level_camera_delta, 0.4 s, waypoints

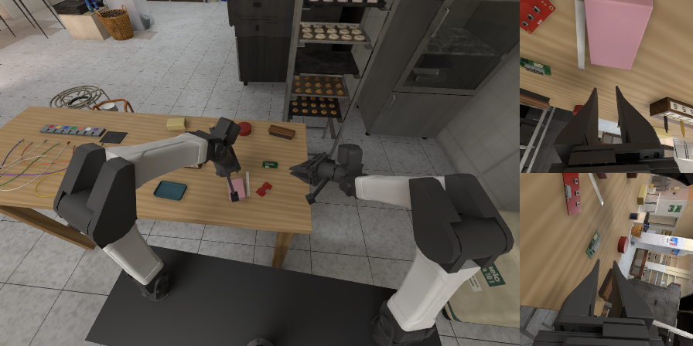R 116 558 428, -69 41 59, -26 -91 32, 17. L -98 578 436, 1 85 53, -92 21 -32, 24. Camera 648, 0 80 60, 100 0 0

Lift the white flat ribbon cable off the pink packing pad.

R434504505515490500501 L543508499511523519500
